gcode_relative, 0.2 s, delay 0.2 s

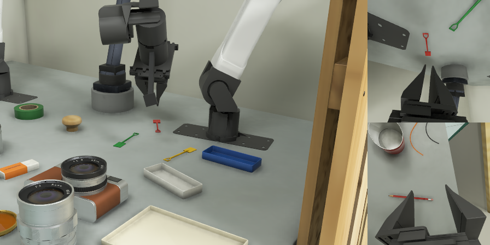R 352 -328 1016, 35 20 -92, 93 -22 30, 75. L 68 144 945, -55 -19 -81, 29 -96 3, 14. Camera 895 567 1218, -87 -37 -33, -40 91 4

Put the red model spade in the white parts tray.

T2 G91 G1 X-2.0 Y3.4 Z-14.3 A0.2 B-0.1 C-1.4 S14.8
